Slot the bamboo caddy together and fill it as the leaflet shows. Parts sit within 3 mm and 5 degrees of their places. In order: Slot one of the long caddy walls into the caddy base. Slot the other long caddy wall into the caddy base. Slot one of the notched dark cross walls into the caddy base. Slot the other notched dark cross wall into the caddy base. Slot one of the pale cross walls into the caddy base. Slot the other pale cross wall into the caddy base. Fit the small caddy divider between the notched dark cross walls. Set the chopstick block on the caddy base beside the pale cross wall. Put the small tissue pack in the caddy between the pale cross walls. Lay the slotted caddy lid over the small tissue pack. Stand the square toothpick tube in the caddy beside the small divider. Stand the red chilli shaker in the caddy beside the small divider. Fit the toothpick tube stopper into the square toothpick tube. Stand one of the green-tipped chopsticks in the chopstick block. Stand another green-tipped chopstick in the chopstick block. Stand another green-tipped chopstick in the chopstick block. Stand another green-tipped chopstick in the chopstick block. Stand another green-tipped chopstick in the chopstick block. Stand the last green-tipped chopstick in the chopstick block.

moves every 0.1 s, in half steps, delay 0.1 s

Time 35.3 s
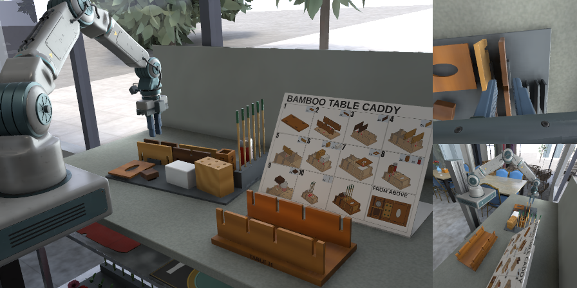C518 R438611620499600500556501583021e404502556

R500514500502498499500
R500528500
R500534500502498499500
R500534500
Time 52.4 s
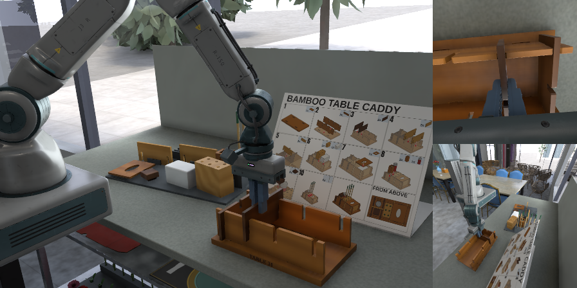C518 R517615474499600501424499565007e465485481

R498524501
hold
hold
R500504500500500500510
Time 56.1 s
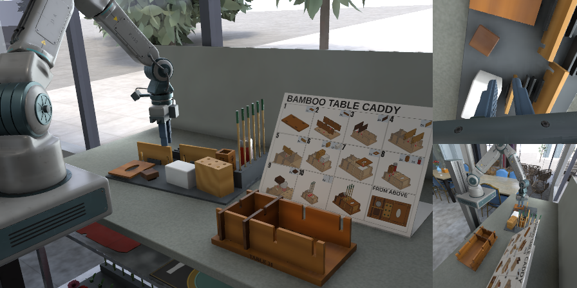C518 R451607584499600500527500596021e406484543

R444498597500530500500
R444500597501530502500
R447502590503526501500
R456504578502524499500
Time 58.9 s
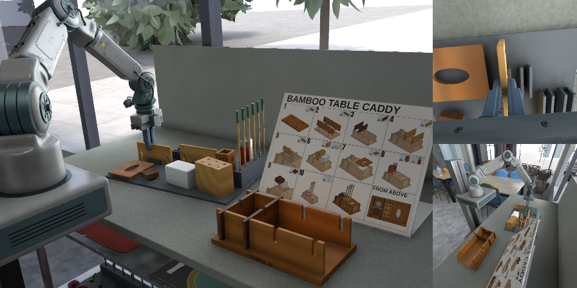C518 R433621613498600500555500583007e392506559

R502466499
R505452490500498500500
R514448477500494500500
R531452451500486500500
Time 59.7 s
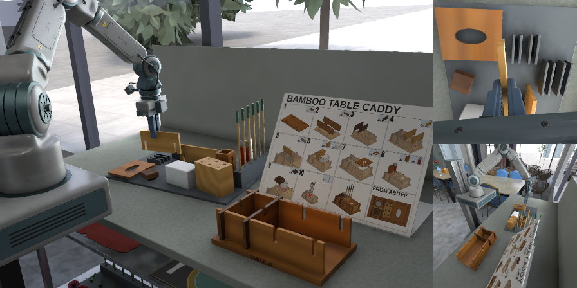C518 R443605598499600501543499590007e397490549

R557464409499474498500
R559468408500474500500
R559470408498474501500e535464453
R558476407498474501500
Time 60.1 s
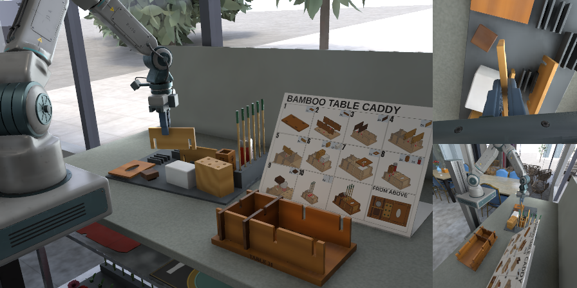C518 R455598579499600501525499597007e406479538

R558480407497474499500
R560484406499474498500
R560488406500474500500
R560492406500474500500
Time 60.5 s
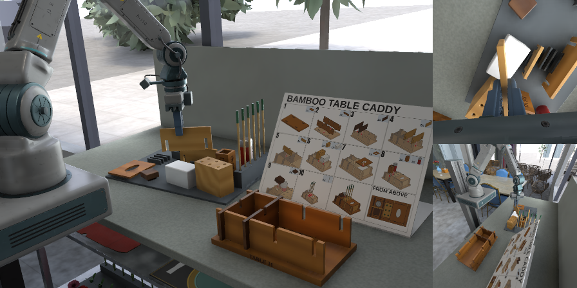C518 R468593559500600500505500600007e414472528

R561496404500474500500
R560500406499474498500
R560502406497474499500
R561502407498476501500
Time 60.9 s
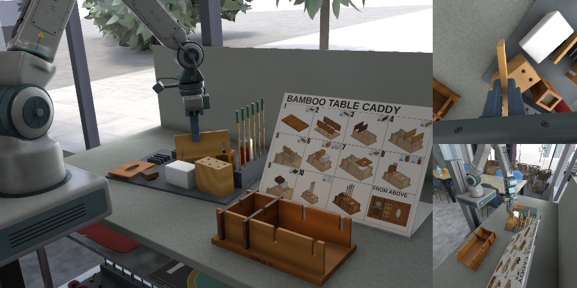C518 R481592539500600501486499599007e424470518

R563502406500476500500
R561502404500474500500e547504465
R560502406500474500500
R561502407500474500500
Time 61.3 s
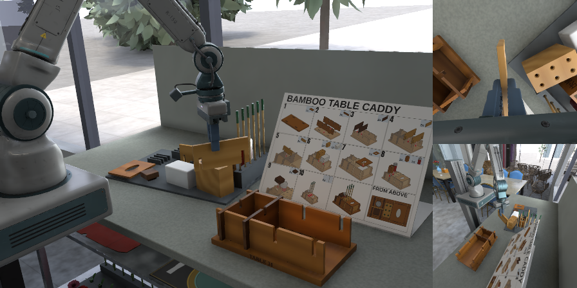C518 R494593519500600501468499595007e434470510

R560502406499474498500
R560502406499474498500
R560502406500476500500
R563502406500476500500
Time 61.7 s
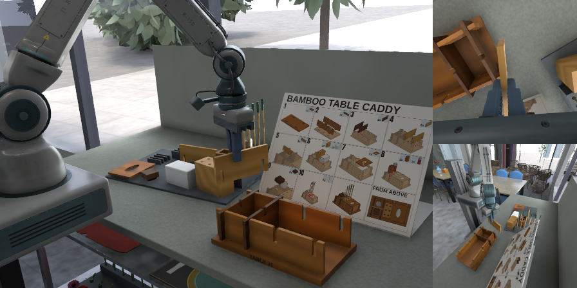C518 R507593498500600501450500587007e445472500

R561502404500474500500
R560502406499474498500
R559502408499474498500
R556504415500476500500
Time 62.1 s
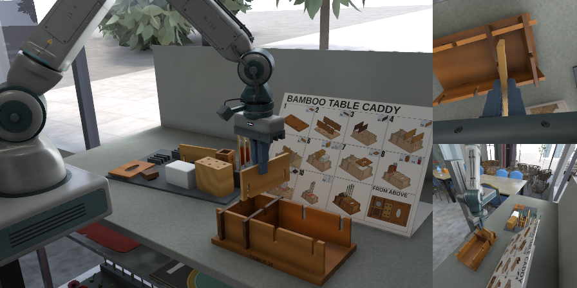C518 R520594478500600501435499576007e455477489

R549508426500480500500e539532460
R530520454500488500500e530528477
R514528480e522522489
R504520495499498498500e511512498
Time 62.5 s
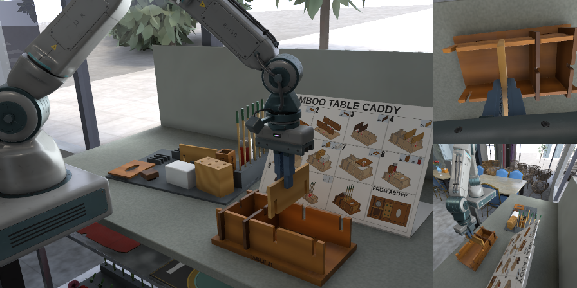C518 R530596463500600501425499566007e463483481

hold
hold
hold
R496508500501500502505
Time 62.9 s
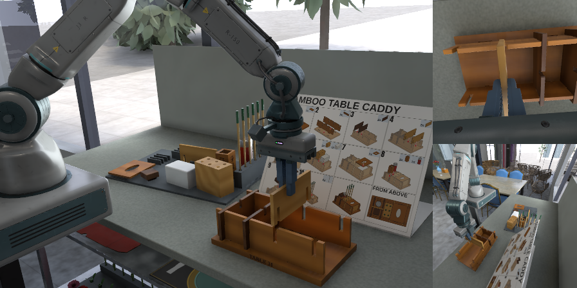C518 R531599462500600501424500565007e464485480

R493518500
R493522500
R497522499502502499500
R500530500
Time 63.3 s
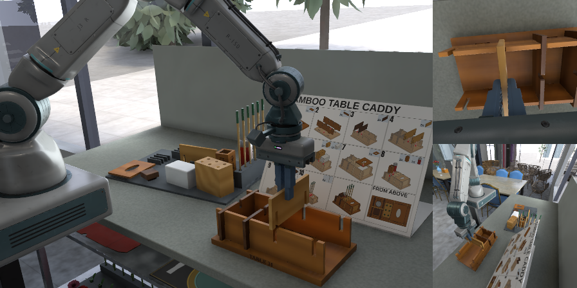C518 R530602462500600501424499565007e465486480

R500538500500500500500
R500534500
R498526501
R498522501
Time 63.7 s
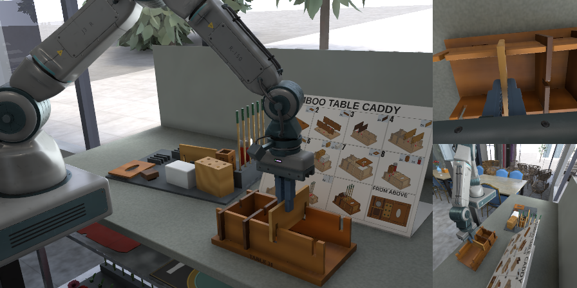C518 R530609462500600501424499565007e468489479

R500526500
R498536501
R498538501
R498532501
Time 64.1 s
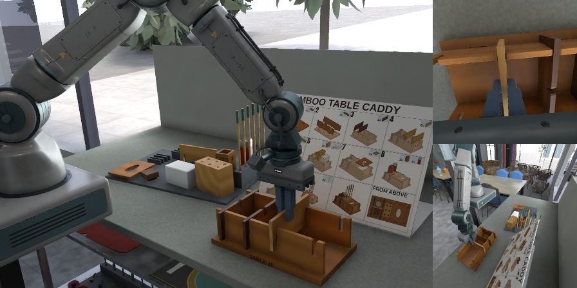C518 R530615462500600501424499565007e471493479

R498524501
R498512501
hold
hold
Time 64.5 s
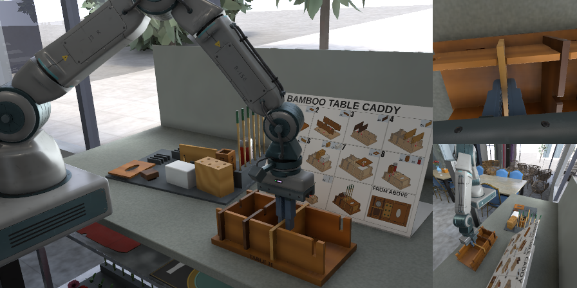C518 R530619462500600501424499565007e473495478

R498502501500500500511
R498500501
hold
hold
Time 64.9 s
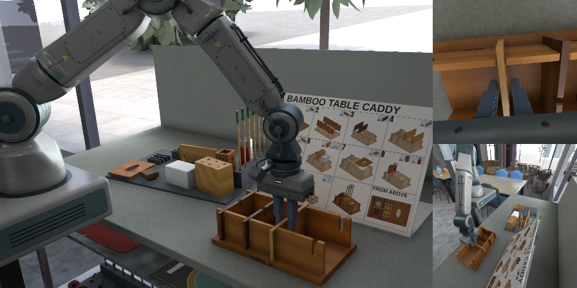C518 R530619462500600501424499565018e473495478

hold
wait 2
R500478500
R498458504500502500500
R488448519500506500500
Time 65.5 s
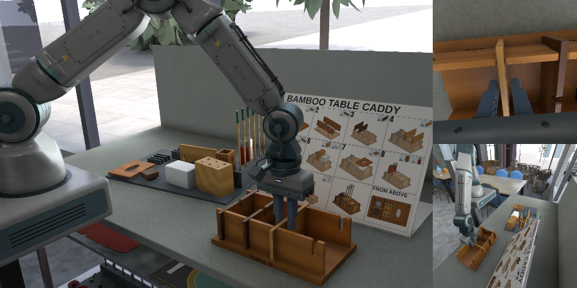C518 R530618462500600501424499565018e472494479

R474452539500512500500
R459468564500520500500
R446488584500528500500
R439498596498532501500e462476572
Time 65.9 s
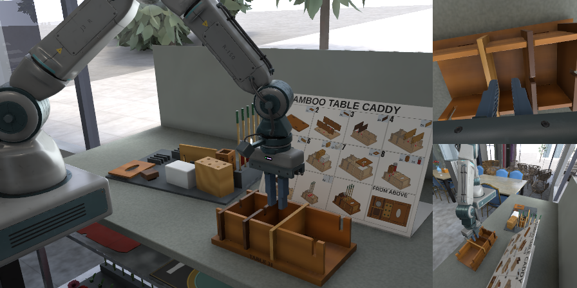C518 R525608470500600501431499572018e465486484

R439498596498532501500e459478571
R439498596501530502500e458480565
R440498594501530502500
R441500596500532500500
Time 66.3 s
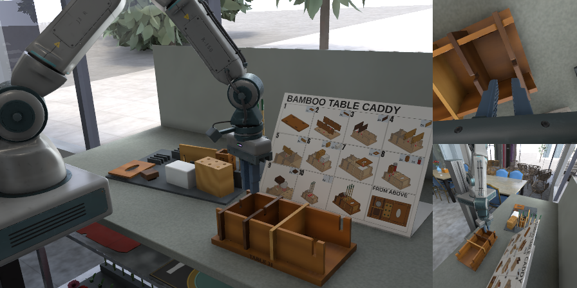C518 R511608490500600501449499586018e456481499

R442498598500532500500
R445498599500532500500
R449498598500532500500
R453498601500530500500
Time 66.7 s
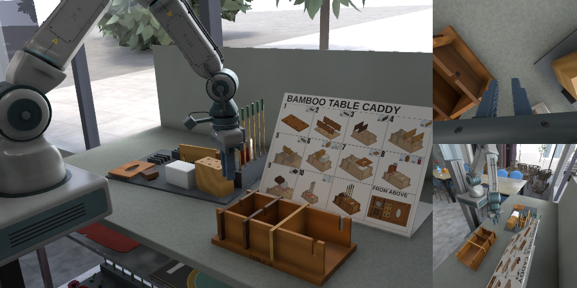C518 R499608511500600501471499596018e446478512

R454498602500532500500
R458500605501532502500
R459500606501532502500
R464498606500532500500
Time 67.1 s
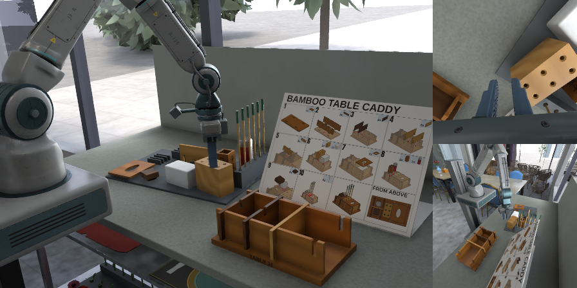C518 R489607533499600501494499600018e435479525

R466498607500532500503
R470498609500530500500
R473498610502530499500
R473498610502532499500
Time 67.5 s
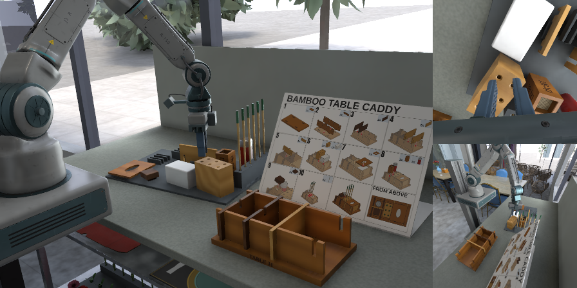C518 R482607556499600500517500599021e425484537

R473500610501532502500e457540552
R473500610501532502500
R475500609502530499500
R478500600502528499500
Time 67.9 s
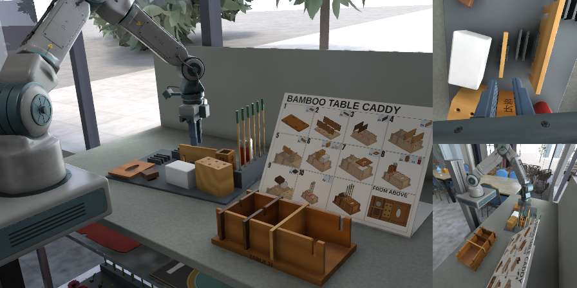C518 R476607580498600500539500592021e416492548

R482504586502526499500
R488518554500518500500
R494528525
R500520507
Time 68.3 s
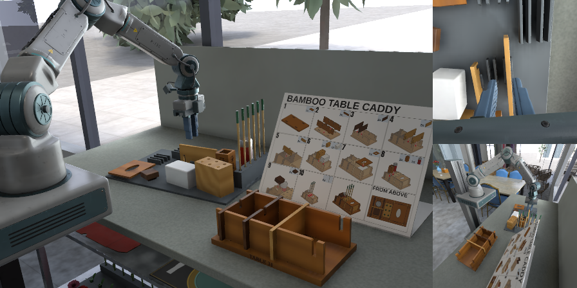C518 R471608597499600500555500584021e412501555

hold
R500500500
R499500498
hold
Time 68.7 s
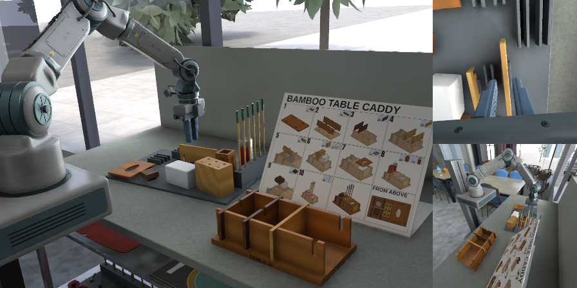C518 R471611598499600501555500583021e412503555

hold
R503512501
R505526501
R504534500
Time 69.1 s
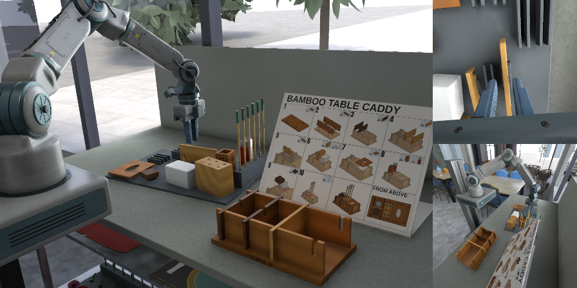C518 R472613598499600501555500583021e413504556

R502534499
R500530500
R500526500
R500516500
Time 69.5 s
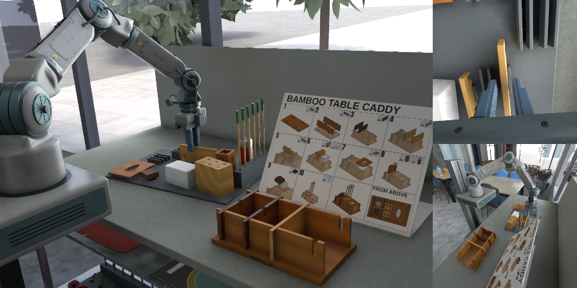C518 R472619598499600501555500583021e415508557

hold
hold
R500500500500500500479
hold
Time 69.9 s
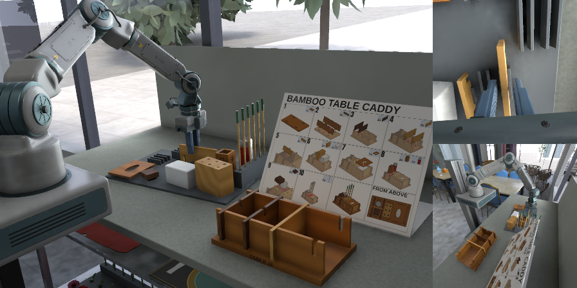C518 R472621598499600501555500583016e415509558

hold
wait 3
R500484500
R500466500
R499450498
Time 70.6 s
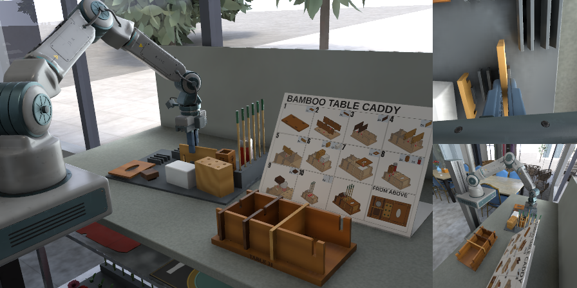C518 R472620598499600501555500583007e415509558

R501440495
R502424485e480456479
R501410471500498500500
R502410450500490500500
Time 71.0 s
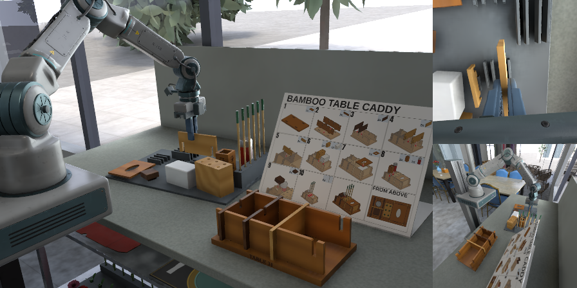C518 R472607597499600501555500583007e412501554

R506420429500480500500
R507440411500474500500
R508456402498474501500
R510466396497474499500
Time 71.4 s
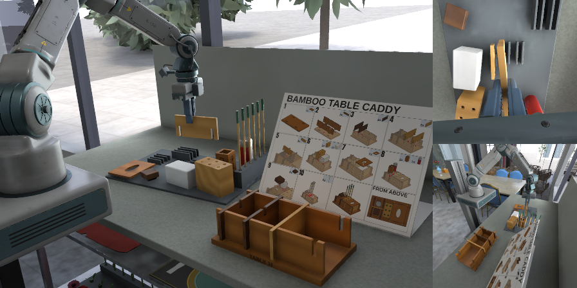C518 R473590583499600502544499590007e410485543

R513472394497474499500
R518476394498474501500
R522480393498474501500
R530486395500472500500
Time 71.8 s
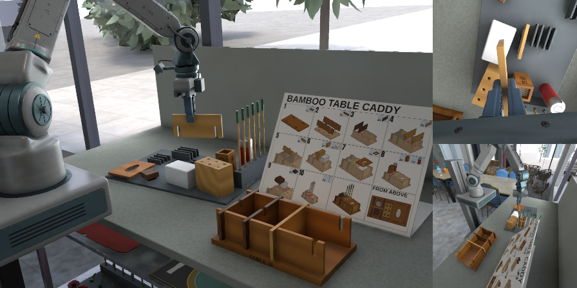C518 R476584561499600501526499597007e412474530

R536490397500472500500e524476455
R541494398497472499500
R546498402497474499500
R553504405500474500500
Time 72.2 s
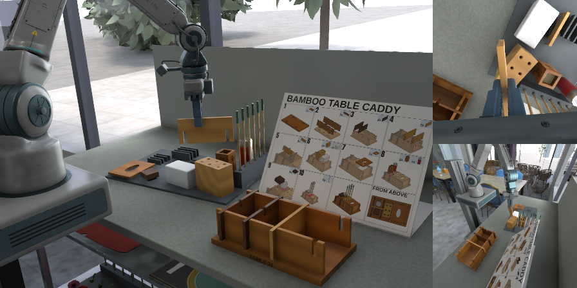C518 R483582539500600501506499600007e417468520

R558508407500474500500
R562510409500474500500
R563512411499474498500
R564514412499474498500
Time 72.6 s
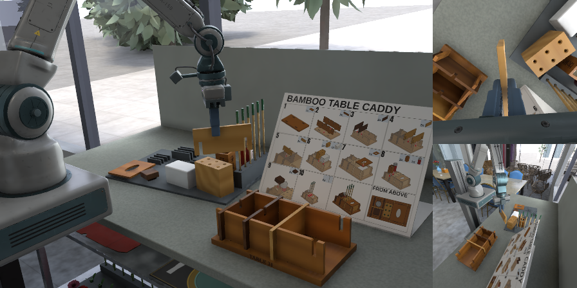C518 R496583519500600501486499599007e428468512

R564514412500474500500
R564514412500474500500
R564512412500474500500e560526471
R564512412499474498500
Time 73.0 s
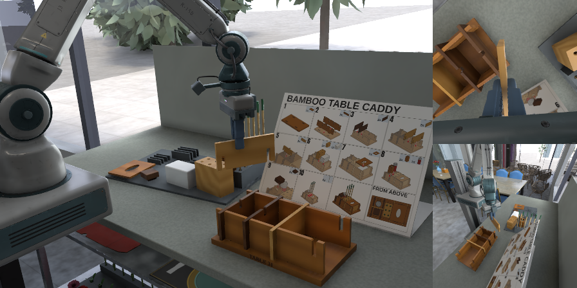C518 R509586500500600501468499595007e441472505

R565514414499474498500
R566514411500474500500
R566512411500476500500
R565512414499476498500
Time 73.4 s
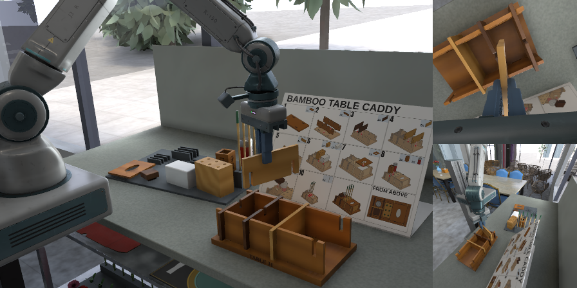C518 R523589481500600501450499587007e454478497

R565514414499474498500
R564514412500474500500
R564514412500474500500
R557514421499476498500e544550450
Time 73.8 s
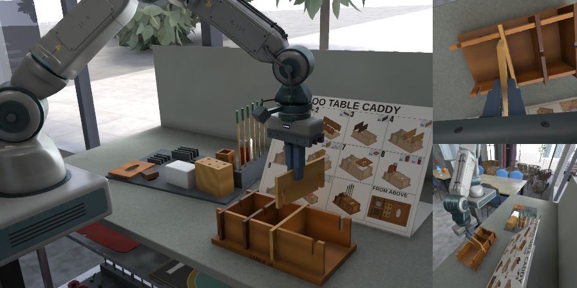C518 R537592462500600501435499576007e466487485

R549518433499480498500e538548458
R531524458500488500500e527538472
R515530482
R503520498
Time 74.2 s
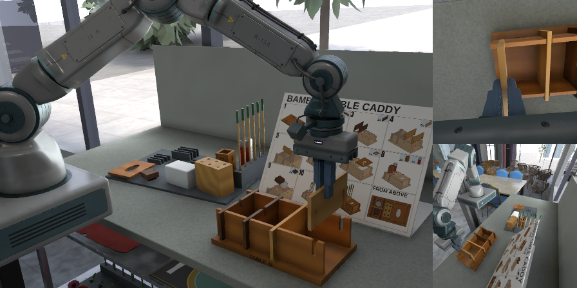C518 R547596448500600501424499566007e474497476

hold
R500498500501500497500
hold
R500500500500500500500
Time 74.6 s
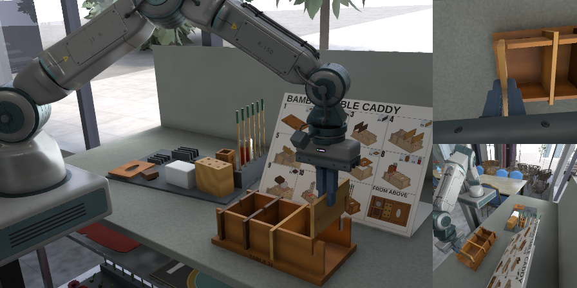C518 R548599448500600501424500565007e475499475

R498500501
R498502501500500500505
R496508500501500502500
R493518500
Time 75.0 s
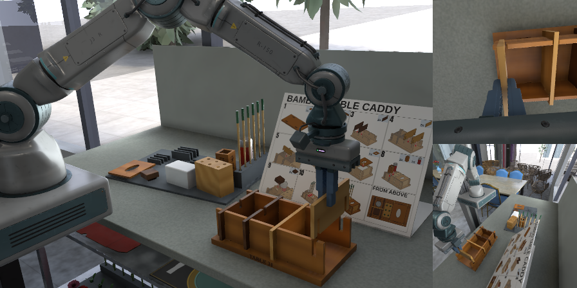C518 R548599448501600501424500565007e475499475

R495522499
R497522499
R500530500
R500538500
